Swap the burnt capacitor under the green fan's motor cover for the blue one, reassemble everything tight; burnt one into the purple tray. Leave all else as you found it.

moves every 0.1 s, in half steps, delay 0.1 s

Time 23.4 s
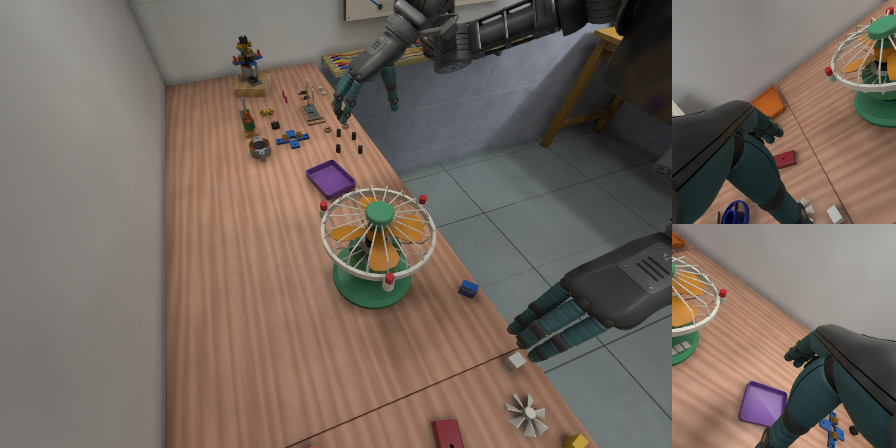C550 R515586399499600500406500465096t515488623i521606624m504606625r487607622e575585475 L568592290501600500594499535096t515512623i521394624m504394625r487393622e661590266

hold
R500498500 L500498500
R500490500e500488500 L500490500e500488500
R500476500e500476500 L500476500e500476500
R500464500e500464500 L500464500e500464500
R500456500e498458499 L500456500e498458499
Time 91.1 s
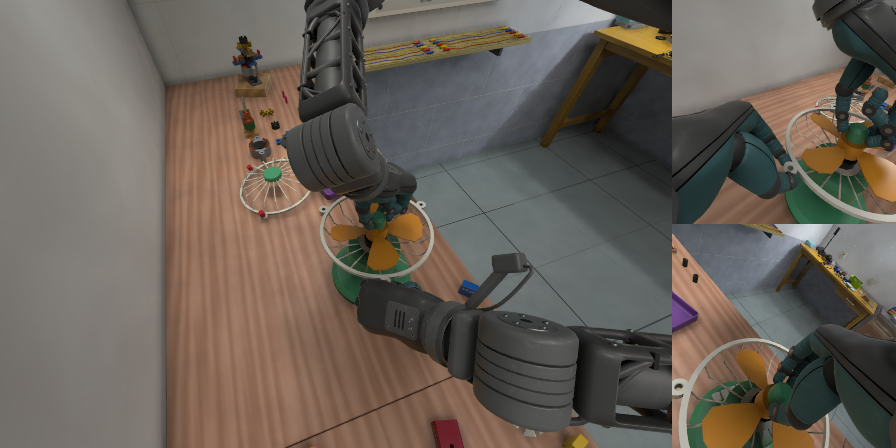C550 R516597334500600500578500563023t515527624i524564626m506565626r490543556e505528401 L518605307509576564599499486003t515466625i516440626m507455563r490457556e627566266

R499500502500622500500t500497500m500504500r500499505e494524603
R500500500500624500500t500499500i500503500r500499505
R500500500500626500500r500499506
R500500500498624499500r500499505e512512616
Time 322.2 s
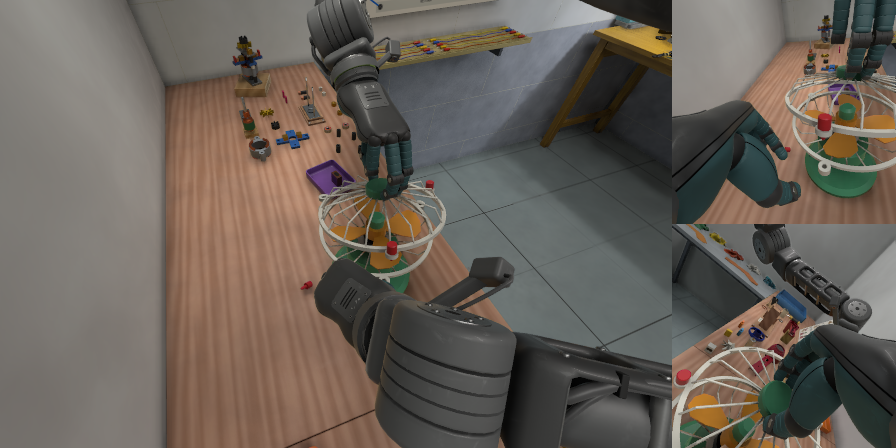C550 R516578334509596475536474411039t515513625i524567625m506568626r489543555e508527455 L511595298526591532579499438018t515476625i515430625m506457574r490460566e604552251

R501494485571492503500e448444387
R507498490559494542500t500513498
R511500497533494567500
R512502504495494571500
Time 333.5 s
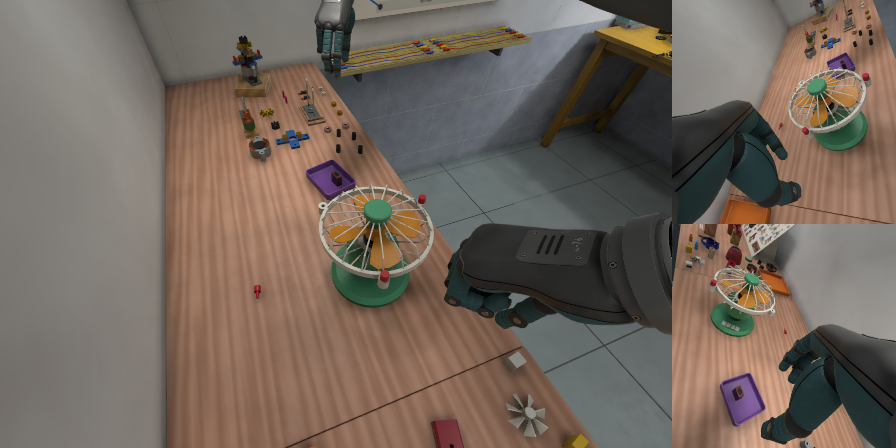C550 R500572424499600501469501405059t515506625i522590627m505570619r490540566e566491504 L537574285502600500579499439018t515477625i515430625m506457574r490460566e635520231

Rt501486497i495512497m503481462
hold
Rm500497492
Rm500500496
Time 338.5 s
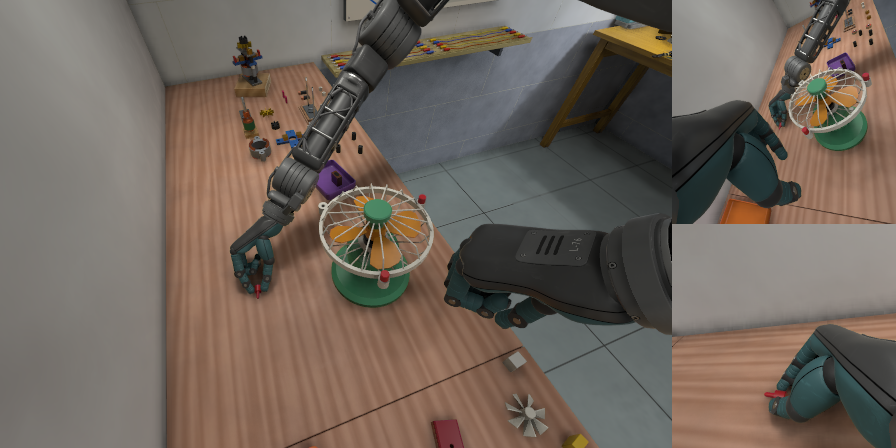C550 R459637326511573433401500483003t516533625i516558626m506543574r490540566e525559425 L537574285502600500579499439018t515477625i515430625m506457574r490460566e635520231

Rt500507497i501493497m500500499r500500499
Rt500512496i502488496m500500497r500500497
Rt500514496i502488496
R500494500t500509498i501493498m500500497r500500497
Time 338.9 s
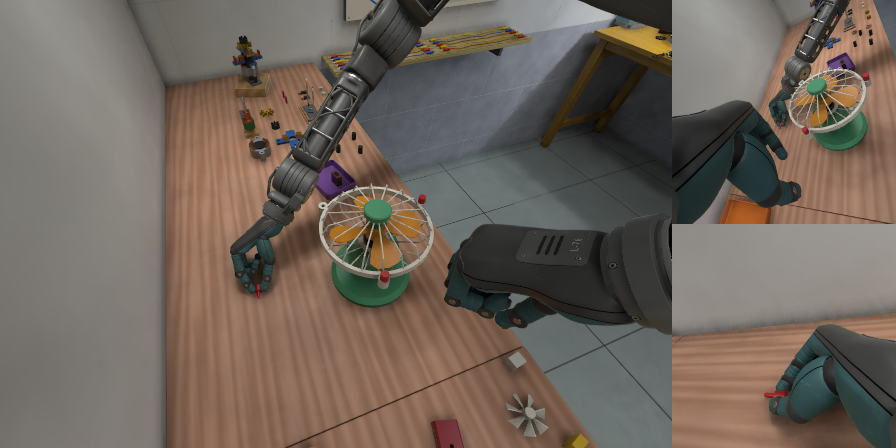C550 R459637326511573433401500483001t516534624i516556626m506544572r490540564e525559425 L537574285502600500579499439018t515477625i515430625m506457574r490460566e635520231

R500482500t499507498i500494498m500500497r500500497
R502464501502498501500t500507498m500500497
R505452503508496502500t501507498m500500497r500500497
R515432506522488505500t501508498i501493498m500500497r500501498e469466547
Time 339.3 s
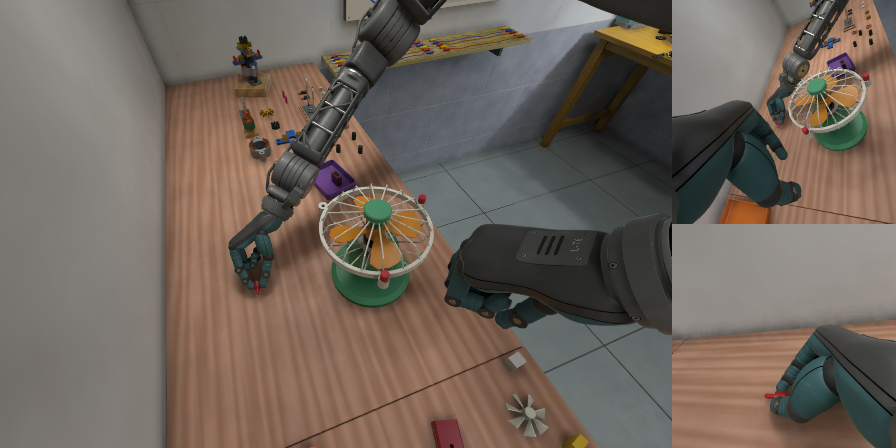C550 R459632326512574434402500482001t515534625i516557626m507544569r490540561e525559427 L537574285502600500579499439018t515477625i515430625m506457574r490460566e635520231

R530414511540476510500t502509497i502491497m500500497r500501498
R542398519554466517500t502511497i502490497m500500497r500501498
R552396522561462521500t502512496i502489496r500501498
R557394520562460523500t502513496i502488495m500501498r500501498
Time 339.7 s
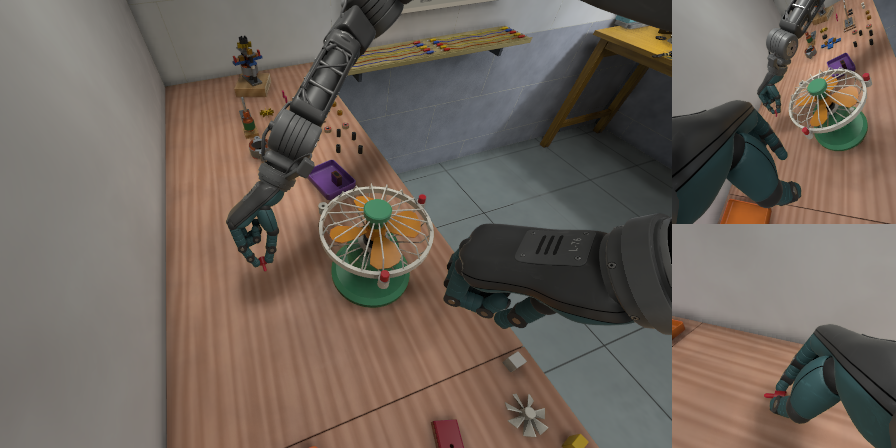C550 R467612330512593466407498462001t516534624i517556626m507544565r490542558e514546439 L537574286502600500579499439018t515477625i515430625m506457574r490460566e635520231

R559396521562460528500t502514496i502486495m500501498r500501498e451428504
R560404524559460533500e457436496
R560418524557460538500e466446487
R561440525555460542500e474460480
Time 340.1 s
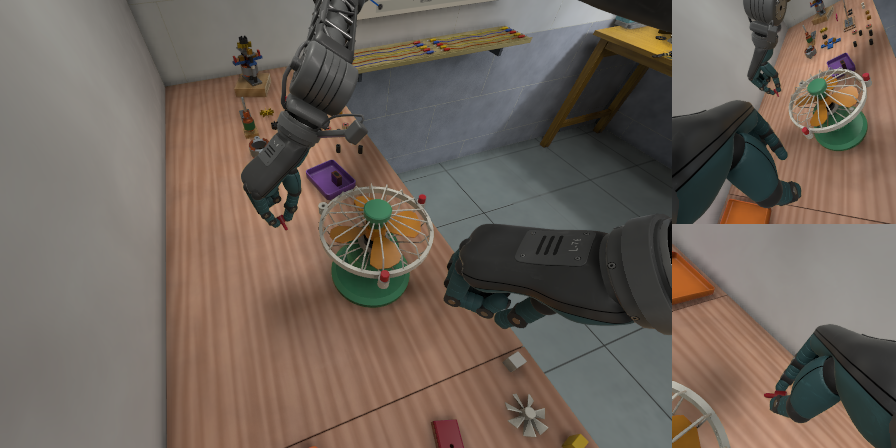C550 R478593337492599507421498438001t516534625i517556626m507545563r490543556e506533439 L537574286502600500579499439018t515477625i515430625m506457574r490460566e635520231

R561460525551462545500
R561480525548462547500
R560494527546462551500
R554510526538466549500
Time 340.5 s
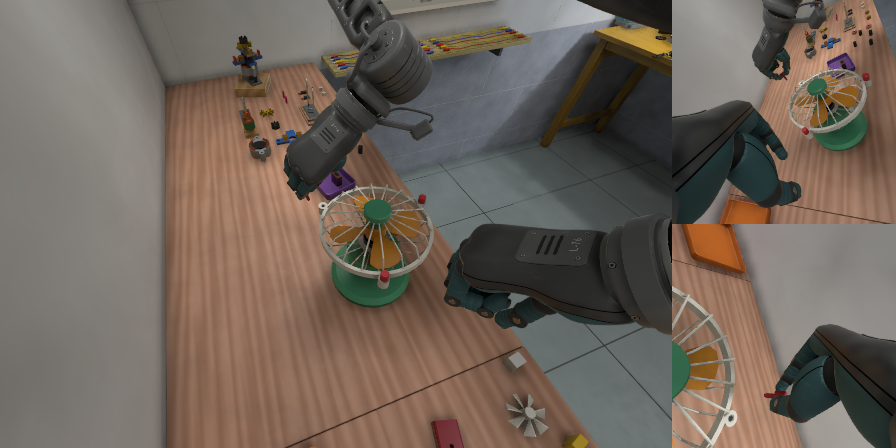C550 R487587342460586530439499421001t516534625i517556626m507545563r490543556e504530436 L537574285502600500579499439018t515477625i515430625m506457574r490460566e635520231

R544526520525474538500
R527536514515484523500t502512496i501489496e503510486
R511538506t502508497i500493497
R500528500t502507498m500500501r500500501
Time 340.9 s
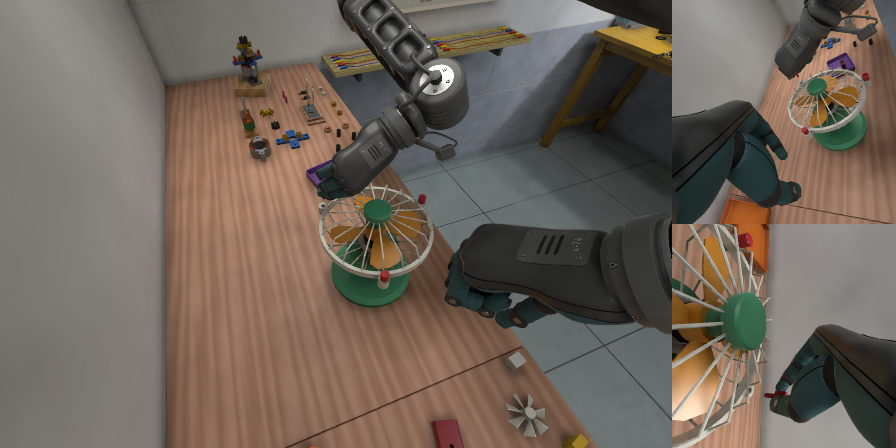C550 R494592346435568534453499412001t516534625i516556626m507545563r490543556e504532432 L537574285502600500579499439018t515477625i515430625m506457574r490460566e635520231

R500514500501500498500i501494498m500500502
Rr500499502
R500500500500500500500
Rm500500501
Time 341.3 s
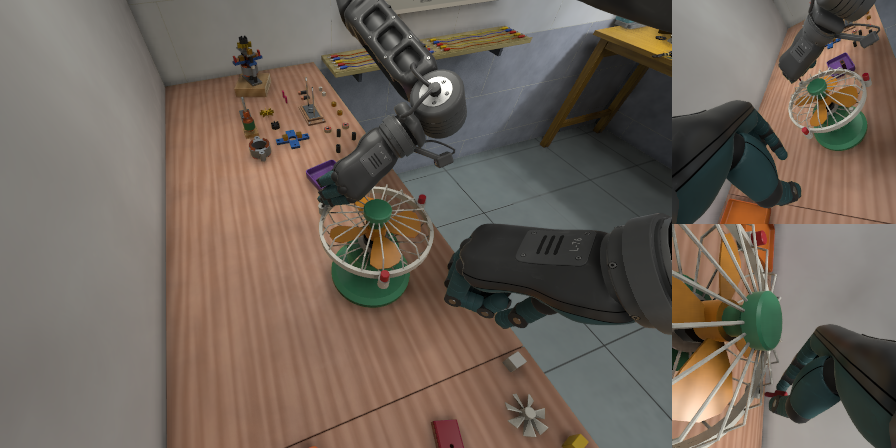C550 R494594346435568534453500412002t517534625i516557626m507545565r490542558e504532432 L537574285502600500579499439018t515477625i515430625m506457574r490460566e635520231

hold
R498504499
R495510497
R496514495
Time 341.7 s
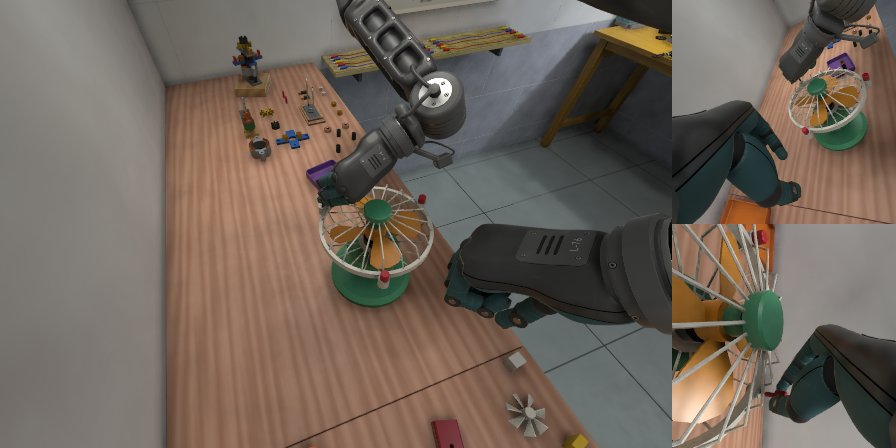C550 R494595346435568534453500412002t517534625i516557626m507545565r490542558e504532432 L537574285502600500579499439018t515477625i515430625m506457574r490460566e635520231

R499514497
R501512498
R500512500
R500510500
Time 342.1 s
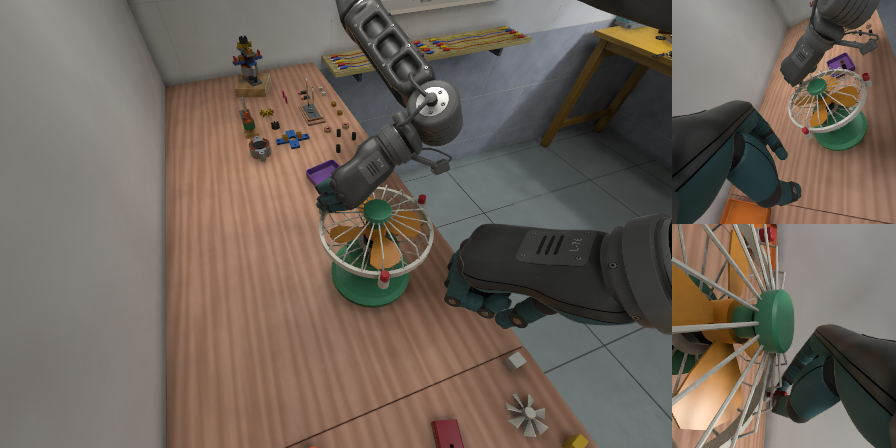C550 R494598346435568534453500412002t517534625i516557626m507545566r490542558e505534431 L537574285502600500579499439018t515477625i515430625m506457574r490460566e635520231

hold
Rt500507498i501492498
Rt501509498i502491497
Rt501510497i502490496m500500499r500501499
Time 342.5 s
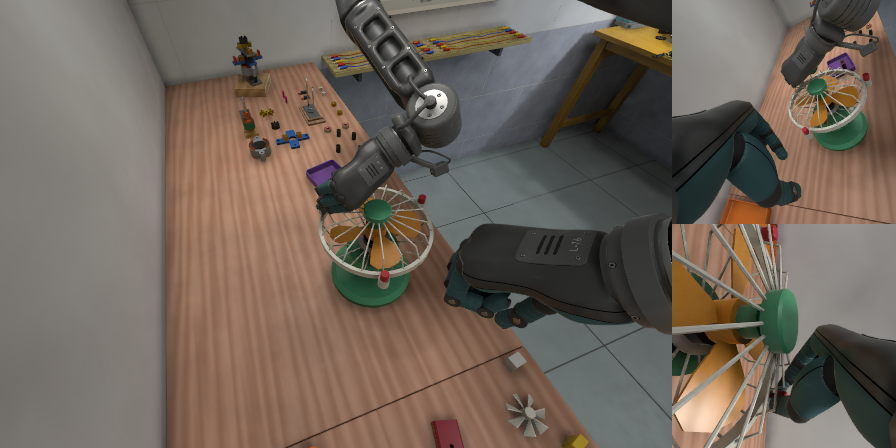C550 R493598345435568534453499412002t516534625i516557626m507545566r490542558e505534431 L537574285502600500579499439018t515477625i515430625m506457574r490460566e635520231

Rt501505499i501495499
Rt500500499i499501500m500500501r500499500
Rt500498500i499503500m500500501r500499501
Rt500496500i499504500
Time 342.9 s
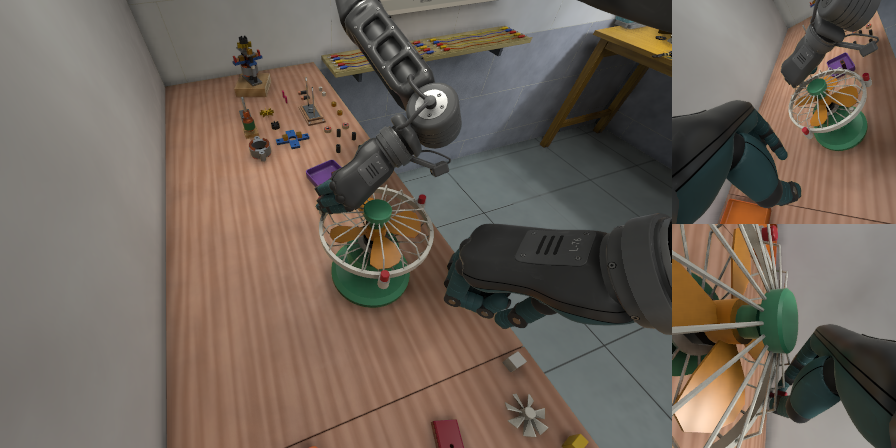C550 R493598345435568534453499412003t516533624i516558626m507545566r490541558e505534431 L537574285502600500579499439018t515477625i515430625m506457574r490460566e635520231

R502494501t500491500i499511499m500500502r500500502
R502482501t500490500i499511499m500498504r500499505
R500470500497500496500t500491500m500499505r500499506
R496464500493500487500t499500500i500502500m499501503r500499505e490474520
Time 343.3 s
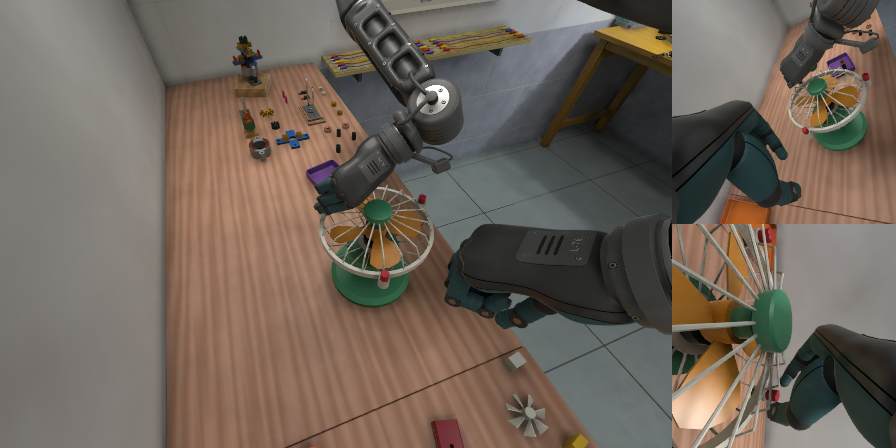C550 R494596346436568534453499412015t516525624i515567625m507544569r490541561e505534432 L537574285502600500579499439018t515477625i515430625m506457574r490460566e635520231

R493466501485500472500i500498501m500500502r500500503
R486472502475500453500m500500502r500500502
R485482503468498441500t500502500i500498500m500499503
R483488502466498435500m500500502
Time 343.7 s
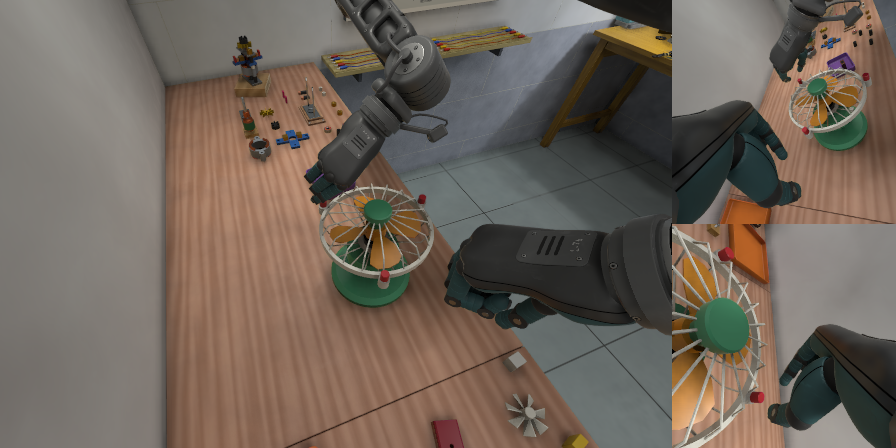C550 R492590345459589521453500411014t515526625i515567626m507543572r490540566e504527444 L537574285502600500579499439018t515477625i515430625m506457574r490460566e635520231

R484494501467498438500m500500502
R485498499469500443500e510474550
R489500499475500458500
R494498499487500477500
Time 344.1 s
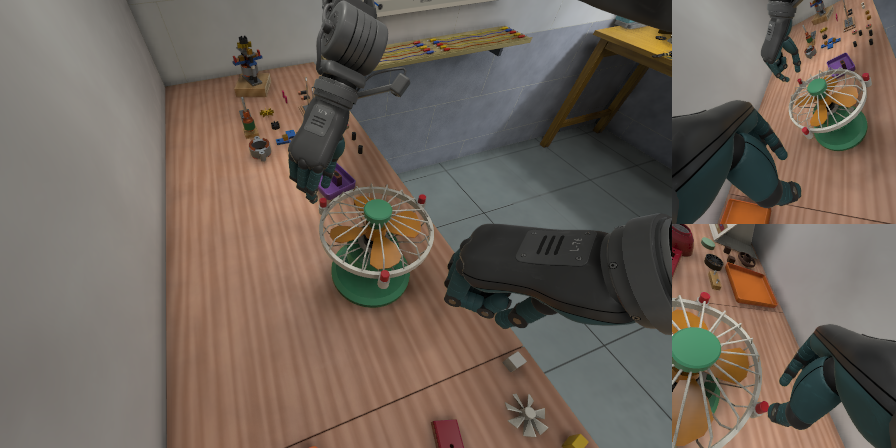C550 R491590345496600501454499411013t515527625i515567625m507543574r490540566e506522455 L537574286502600500579499439018t515477625i515430625m506457574r490460566e635520231

hold
R500502500
hold
R497512496
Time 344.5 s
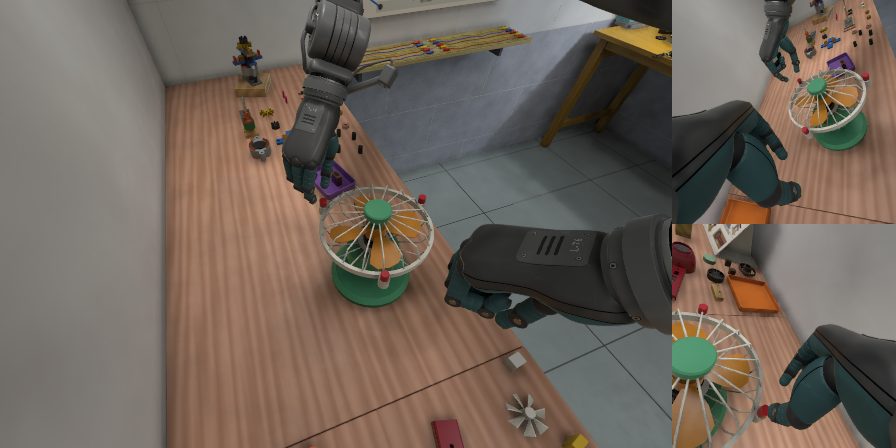C550 R491590344500600500454499411013t515527625i515567625m507543574r490540566e506521455 L537574285502600500579499439018t515477625i515430625m506457574r490460566e635520231

R495528488
R496534487
R497528492
R501518498
